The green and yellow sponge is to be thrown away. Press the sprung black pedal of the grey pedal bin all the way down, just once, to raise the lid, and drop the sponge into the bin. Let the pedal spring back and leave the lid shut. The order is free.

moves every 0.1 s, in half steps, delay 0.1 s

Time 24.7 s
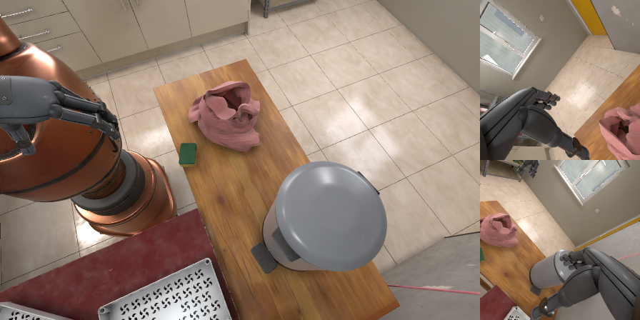C565 R447562289501600499591500541081t513490603i518589604m503590605r489590602e350505274 L485582403501600500409501459081t513510603i518411604m503411605r489410602e389512387

hold
R500502500 L500502500
R500512500e500512500 L500512500e500512500
R500524500e500526500 L500524500e500526500
R500534500e498538500 L498534500e498538500
R500542500e500542500 L500542500e500542500
R498552500e502542500 L500552500e502544500
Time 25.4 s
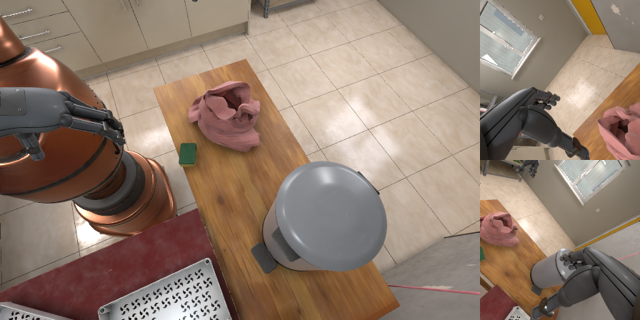C565 R447567289501600499591500541081t513490603i518589604m503590605r489590602e350509274 L485587403501600500409500459081t513510603i518411604m503411605r489410602e389517387

R498548500e500542500 L500550500e502544500
R500546500e500542500 L500544500e500542500
R500542500e500542500 L498542500e500542500
R500542500e500542500 L498542500e500542500
R500542500e500542500 L500542500e500542500
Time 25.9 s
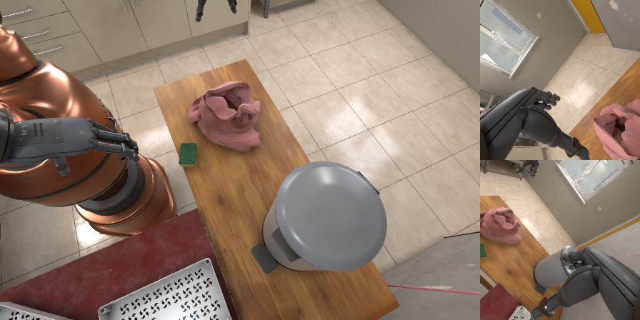C565 R447580288501600499591500541081t513490603i518589604m503590605r489590602e350521273 L485600403501600500409500459081t513510603i518411604m503411605r489410602e390528387

R500540500e500542500 L500538502e500542500
R498540500e498542500 L500538502e500542500
R498540500e498542500 L500540500e500542500
R500540500e500542500 L500540498e500542500
R500540500e500542500 L500542500e500542500
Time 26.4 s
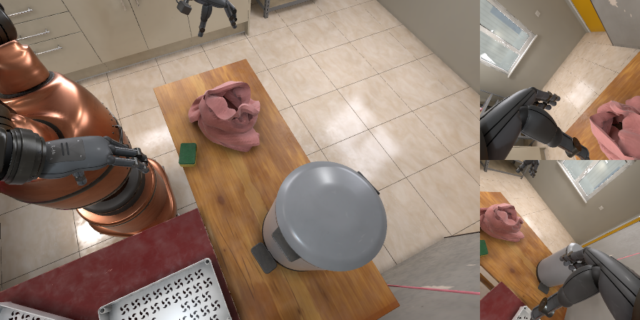C565 R447592288501600499591500541081t513490603i518589604m503590605r489590602e350532274 L485611403501600500409501459081t513510603i518411604m503411605r489410602e390540387

R500540500e500542500 L500540500e500542500
R500542500e500542500 L498542500e500542500
R500542500e500542500 L498540500e500542500
R498538500e498542500 L500536500e498540500
R498530500e498542500 L500530500e498540502
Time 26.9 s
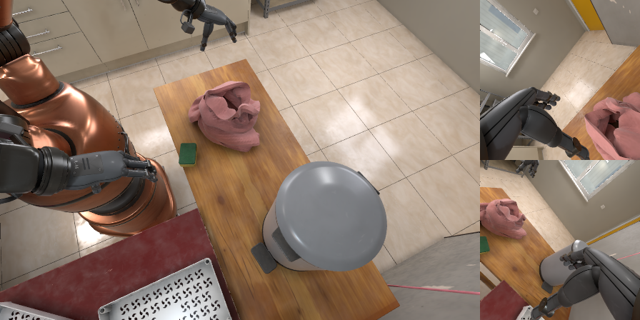C565 R447603288501600499591500541081t513490603i518589604m503590605r489590602e350543274 L485623403501600500409500459081t513510603i518411604m503411605r489410602e389551387

R500518500e498532500 L500518500e496528502
hold
hold
hold
L498504500
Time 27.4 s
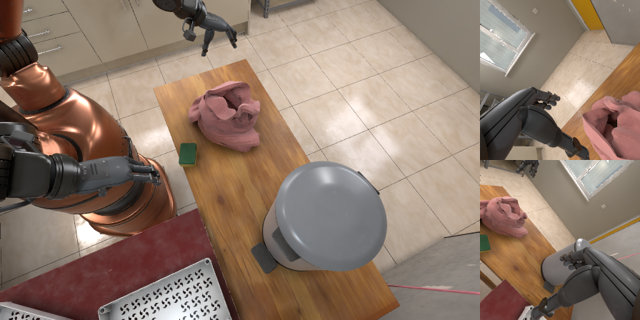C565 R447607288501600499591500541081t513490603i518589604m503590605r489590602e350550274 L485626403501600500409501459081t513510603i518411604m503411605r489410602e389557387

hold
hold
Re500490520 L500500500
Re502480538
R500498500e505478546
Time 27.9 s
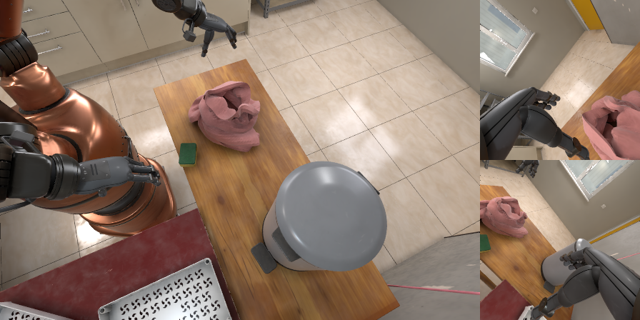C565 R447607288501600499591500541081t513490603i518589604m503590605r489590602e350549275 L485627403501600500409501459081t513510603i518411604m503411605r489410602e389557387

Re507480544
Re507482544
Re508484541
Re509484543
R500498500e511484543
